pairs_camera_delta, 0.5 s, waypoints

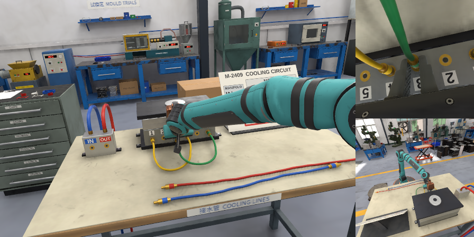R -6 83 1014, -8 37 93, -98 13 -13, 14. Camera 1344, -7 -93 -36

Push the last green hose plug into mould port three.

position x=-3 y=-7 z=+17 rotation rx=+0.3 ry=-0.4 rz=-0.2 grip=-14
